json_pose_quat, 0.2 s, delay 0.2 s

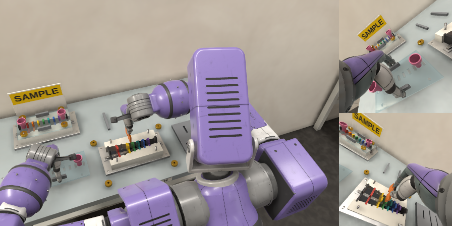R 517 120 129, 0 3 -100, 100 -4 0, 3, tips 15 33 124, 16 59 125, 7 44 68, -10 40 60. L 498 390 42, 0 0 -100, -100 0 0, 82, tips 15 1 124, 24 -96 125, 7 -96 126, -10 -43 56. Camera -231 289 953, 65 -29 -70, -37 -93 4
{"right": {"position": [0.517, 0.120, 0.129], "rotation": [0.013, -0.720, -0.694, -0.012], "gripper": 0.003, "thumb": [0.015, 0.033, 0.124], "index": [0.016, 0.059, 0.125], "middle": [0.007, 0.044, 0.068], "ring": [-0.010, 0.040, 0.060]}, "left": {"position": [0.498, 0.390, 0.042], "rotation": [0.000, -0.707, 0.707, -0.001], "gripper": 0.082, "thumb": [0.015, 0.001, 0.124], "index": [0.024, -0.096, 0.125], "middle": [0.007, -0.096, 0.126], "ring": [-0.010, -0.043, 0.056]}}

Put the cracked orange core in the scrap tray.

{"right": {"position": [0.568, 0.029, 0.130], "rotation": [0.048, -0.717, -0.694, -0.047], "gripper": 0.000, "thumb": [0.016, 0.045, 0.121], "index": [0.017, 0.049, 0.122], "middle": [0.007, 0.044, 0.065], "ring": [-0.010, 0.041, 0.057]}, "left": {"position": [0.498, 0.390, 0.043], "rotation": [0.001, -0.707, 0.707, -0.001], "gripper": 0.067, "thumb": [0.017, -0.024, 0.124], "index": [0.023, -0.081, 0.126], "middle": [0.007, -0.084, 0.125]}}
